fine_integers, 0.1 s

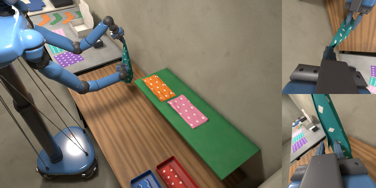R 686 9 294, 45 85 -26, 84 -50 -19, 32. L 718 32 498, 50 0 -86, -76 47 -44, 2. Base. Camera 84 -1242 1348, 38 59 -72, 85 -52 2
68552,908,29408,-18472,-8782,-12463,3150,71788,3190,49798,-13707,22856,-3701,189,0,0,0

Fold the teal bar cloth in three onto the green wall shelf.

68688,1346,29136,-18496,-8778,-12466,3150,71792,3182,49797,-13684,22864,-3698,49,3,-10,-3
